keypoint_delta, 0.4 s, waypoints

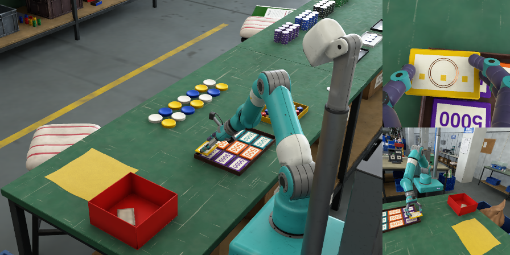R 79 1093 1690, -60 74 31, 46 -1 89, 63, tips 0 -41 123, 10 30 123, -10 43 123. Camera 1973, 1 52 86, 100 -2 0

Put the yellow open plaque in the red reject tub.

R415445399510501469464502454t500511500i500500500m500486500
